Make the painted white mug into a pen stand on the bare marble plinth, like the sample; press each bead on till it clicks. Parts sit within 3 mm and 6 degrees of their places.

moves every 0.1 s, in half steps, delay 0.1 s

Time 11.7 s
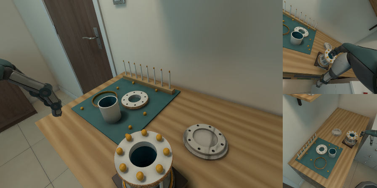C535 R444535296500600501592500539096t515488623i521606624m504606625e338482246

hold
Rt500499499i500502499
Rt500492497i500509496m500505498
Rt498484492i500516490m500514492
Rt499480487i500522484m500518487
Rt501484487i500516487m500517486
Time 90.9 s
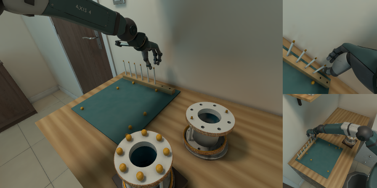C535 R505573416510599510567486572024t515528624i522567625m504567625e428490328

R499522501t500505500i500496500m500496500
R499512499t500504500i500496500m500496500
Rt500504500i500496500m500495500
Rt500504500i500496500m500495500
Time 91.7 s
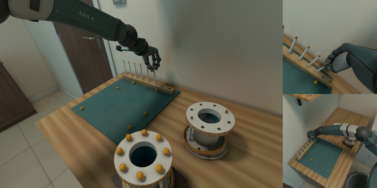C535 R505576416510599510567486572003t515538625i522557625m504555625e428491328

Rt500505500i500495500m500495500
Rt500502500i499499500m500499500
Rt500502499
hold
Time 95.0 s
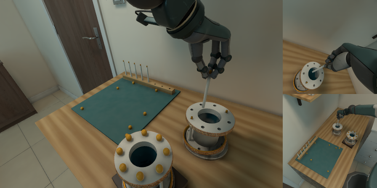C535 R534543331513599505594486532000t515541624i521556625m504553626e424462289

R501500504500498500500
R505506523497494500500
R509510541494488500500
R510512551493486501500
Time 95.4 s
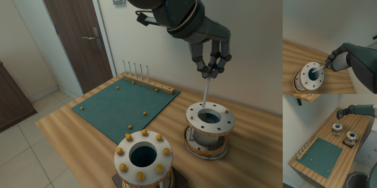C535 R534543332513599504593486534000t515541624i521556625m504553626e425463290

R507512545494488500500
R506512530496492498500
R501514516
R500514506500498500500
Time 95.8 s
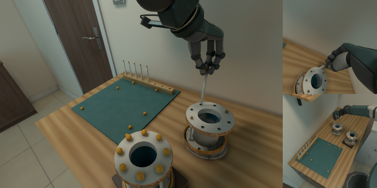C535 R537546341513599501590488542000t515541624i521556625m504553626e429467294

R500514503
R500512500
R500510500
R500506500
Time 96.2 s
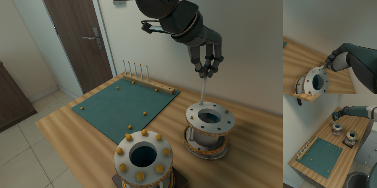C535 R537549342513599500590488543000t515541624i521556625m504553626e430468295

hold
hold
hold
R499520499
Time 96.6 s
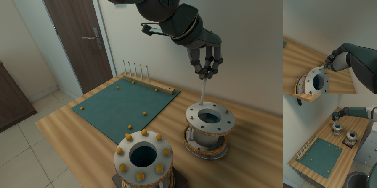C535 R537550342513599501590488543000t515541624i521556625m504553626e430468295

R499542499
R500562500
R500570500
R500564500
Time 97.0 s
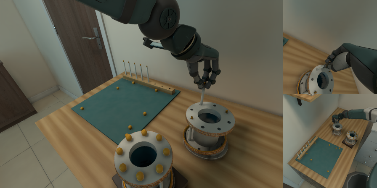C535 R536560342513599501590488543000t515541624i521556625m504553626e432470296

R499552499
R499538499
R500526500
R500516500
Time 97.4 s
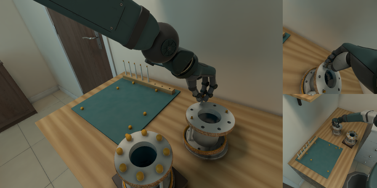C535 R536571342513599501590488543000t515541624i521556625m504553626e436475298

R500512500
R500508500
R500508500
hold
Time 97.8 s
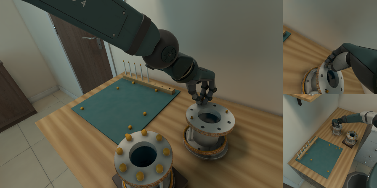C535 R536572342513599501590488543000t515541624i521556625m504553626e437476298

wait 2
Rt500501500
Rt500499500i500499500
Rt500498500i500502500m500502500
Rt500496500i500505500m500505500
Rt500489500i500512500m500512500
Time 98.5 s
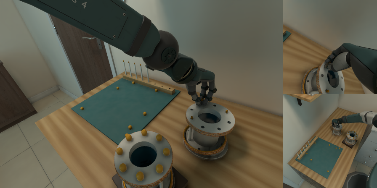C535 R536573342513599501590488543001t515539624i521557625m504555625e437476298

Ri500510500
Ri500503500m500506500
Rt500496500
Rt500497500
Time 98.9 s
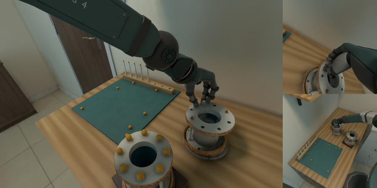C535 R536573342513599501590488543021t515530624i521566625m504565625e437476298

hold
hold
R500498500
R500496500
Rt499500500
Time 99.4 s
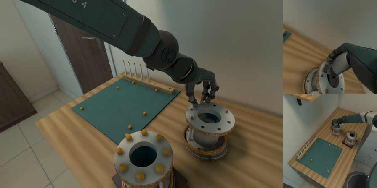C535 R536573342513599501590488543022t515528624i521565625m504565625e437476298

R501496499t500501500
hold
hold
hold
R501500501t500505500i500496500m500495500
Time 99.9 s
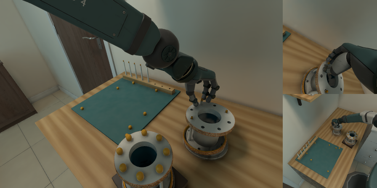C535 R536572342513599501590488543021t515529624i521565625m504565625e437476298

R503500503
Ri500495500m500494500
Rt500504500i500495500m500494500
Rt500504500i500495500m500494500
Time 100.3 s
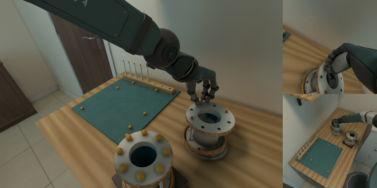C535 R537572342513599501590488543011t515533624i521560625m504559626e437476298

Rt500504500i500495500m500494500
Rt500504500i500495500m500494500
Rt500504500i500495500
Rt500501500m500499500
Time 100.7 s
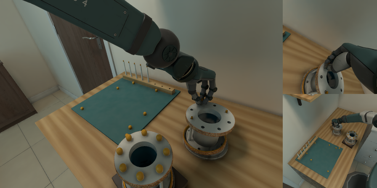C535 R537572342513599501590488543000t515538625i521554626m504552626e437476298

Rt500501499i500499499m500499499
hold
hold
hold
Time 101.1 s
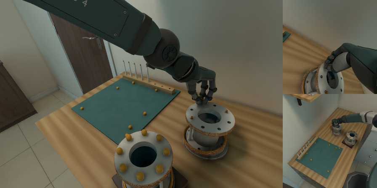C535 R537572342513599501590488543000t515538624i521553625m504551625e437476298

Rm501500500
hold
hold
R500492500
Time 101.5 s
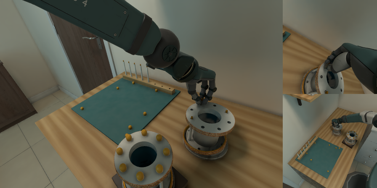C535 R537572342513599501590488543000t515538624i521553625m504551626e437476298

R500484500
R500480500
R500482500
R500484500
